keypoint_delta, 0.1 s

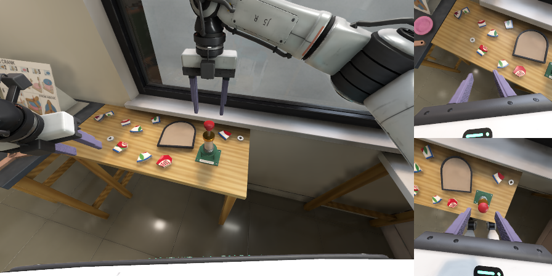R 6 277 364, 0 100 0, 99 0 -12, 71. L -370 335 253, -14 91 40, 94 0 35, 58. Base. Camera 1326, 0 75 66, 100 0 0

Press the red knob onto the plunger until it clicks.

done
